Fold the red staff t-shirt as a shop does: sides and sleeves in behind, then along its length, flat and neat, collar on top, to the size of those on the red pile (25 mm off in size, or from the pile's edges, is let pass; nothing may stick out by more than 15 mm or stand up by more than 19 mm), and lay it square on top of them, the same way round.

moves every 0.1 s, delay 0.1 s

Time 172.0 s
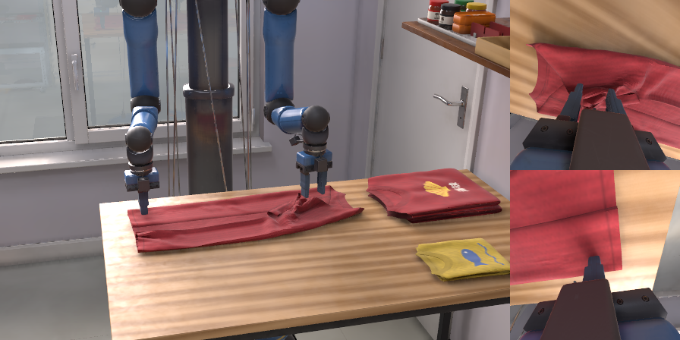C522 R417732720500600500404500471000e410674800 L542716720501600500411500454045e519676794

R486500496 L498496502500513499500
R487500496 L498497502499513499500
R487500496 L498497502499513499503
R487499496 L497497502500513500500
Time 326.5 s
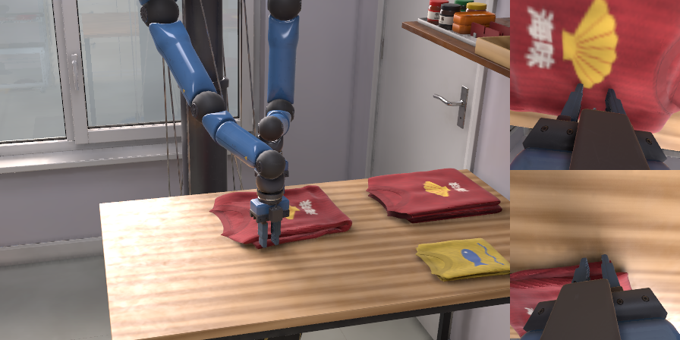C522 R509731670499600500410500457025e465655735 L513732738503599490404500472044e521687822

R499504502500500500490 L500500500
R498503503500500500490
R498502503500500500508
R498501504
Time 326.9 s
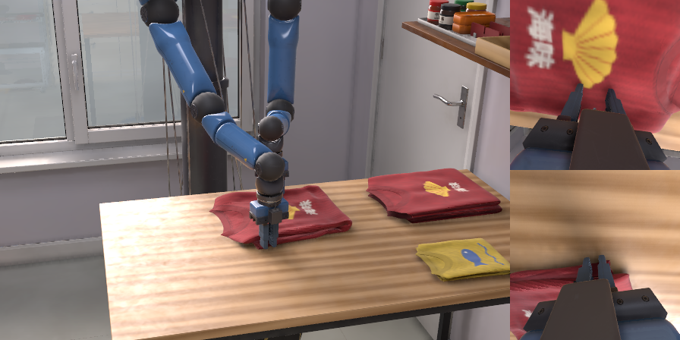C522 R509732671499600500410500457015e465655735 L513732738503599490404500472044e521687822

R498499505
R498500505
R497500505
R497499505
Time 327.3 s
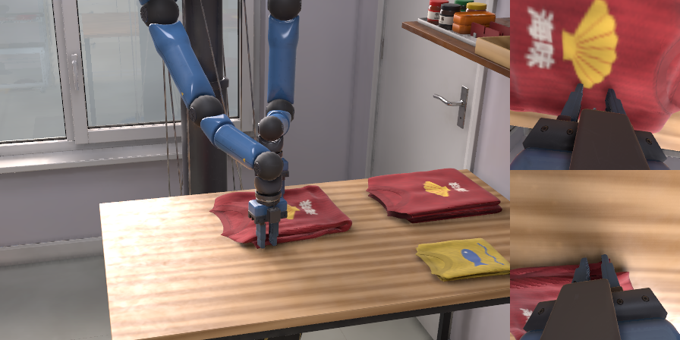C522 R508733673499600500410500457025e464659737 L513731738503599490404500472044e521687822

R497500506
R498500505
R498500504
R499500503
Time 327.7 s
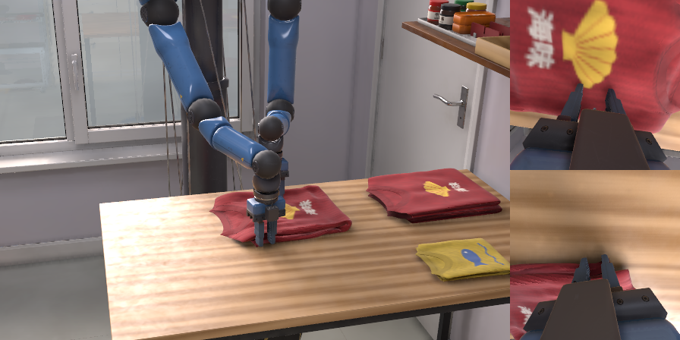C522 R507732675500600500410500457025e462662740 L513731738503599490404500472044e521687822

R499500502
hold
R500500501
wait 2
L500498500
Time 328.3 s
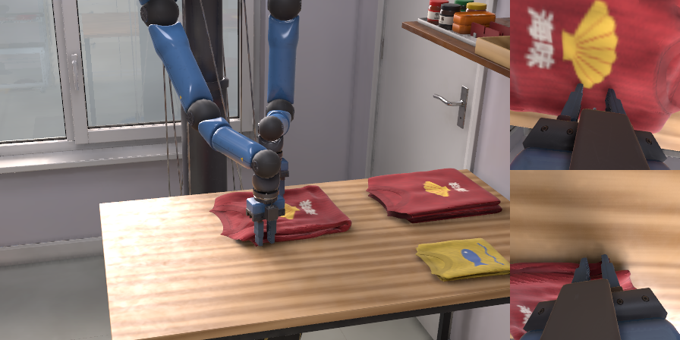C522 R506732676500600500410500457025e462663741 L513731738503599490404500472044e521687822

L500496500
L500493500
R499501500 L501490500
L501488500501500501500
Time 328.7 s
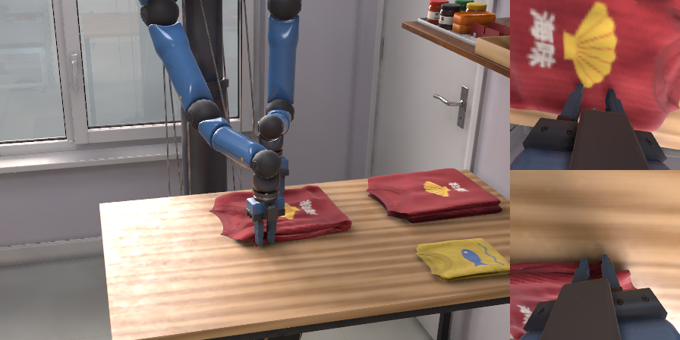C522 R506732676499600500410500457025e462663741 L513730738503599490404500472044e521687821

R500501500 L502488499501500501495
L506489495501500500500
L510491492502500500486
R500501500 L517493487
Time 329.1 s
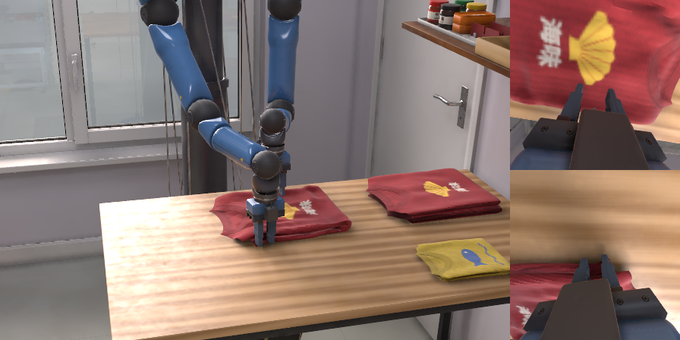C522 R506733676499600500410500457025e462663741 L514725737503600492404500472044e521686819

L524494482501500501489
L528495479
L529496478501500500492
L528498478502500500500
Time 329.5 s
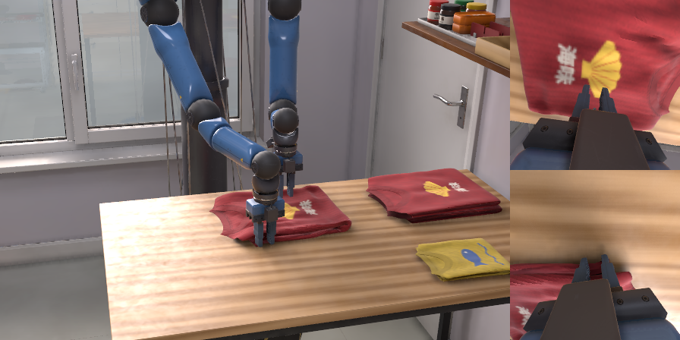C522 R506733676499600500410500457025e462663741 L524722729501600494404500472022e523684810

R500501501 L526500479502500500494
L526502478502500500500
L526504477502500500495
R500500500 L524506479
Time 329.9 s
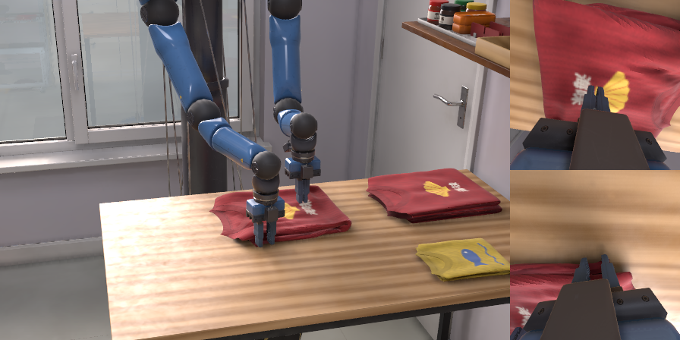C522 R506733676499600500410500457025e462663741 L536722719501600497404500472005e527679799

L521507483501500501500
L514508489501500501500
L508508494501500500500
L504510498
